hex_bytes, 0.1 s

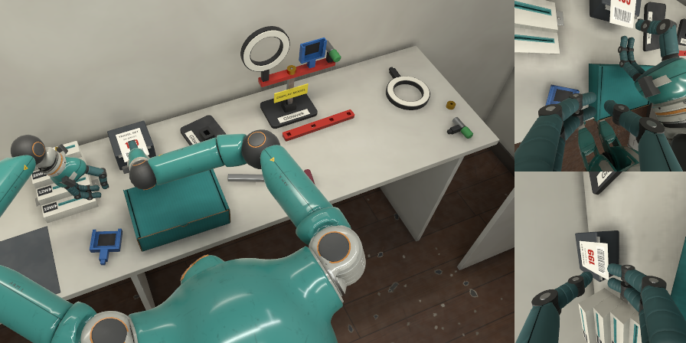R -347 1185 907, -30 63 72, 23 78 -58, 21, tips 0 -20 146, 12 18 147, -12 18 146. L -411 1123 758, 44 88 17, 83 -47 30, 11, tips 0 14 145, 12 -14 146, -12 -13 147. Base. Camera 1307, 0 81 59, 100 0 0

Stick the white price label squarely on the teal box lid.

8088208588017F57F7D57800800800800800800800800800800800800800800800E88800800800800800800800800800800800800
